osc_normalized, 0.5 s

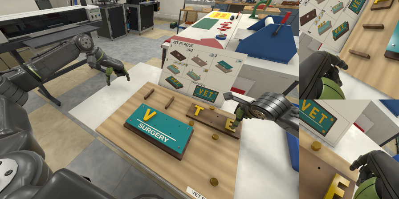R 560 -187 79, 1 0 -100, 99 -16 1, 55, tips 15 -1 124, 15 94 126, 6 44 74, -10 40 66, -21 39 59. L 508 389 158, 0 0 -100, -72 70 0, 61, tips 15 5 124, 15 -98 125, 6 -44 74, -10 -40 66, -21 -39 59. Base. Camera 98 34 532, 65 29 -70, 40 -92 0

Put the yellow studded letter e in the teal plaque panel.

[0.006, -0.005, -0.200, -0.002, 0.001, 0.014, -0.14, 0.000, 0.000, 0.000, 0.000, 0.000, 0.000, 0.000, 0.000, 0.000, 0.000, 0.000, 0.000, 0.000, 0.000, 0.000, 0.000, 0.000, 0.000, 0.000, 0.000, 0.000, -0.27, 0.000, 0.000, 0.000, 0.000, 0.000, 0.000, 0.000, 0.000, 0.000, 0.000, 0.000, 0.000, 0.000, 0.000, 0.000, 0.000, 0.000, 0.000]
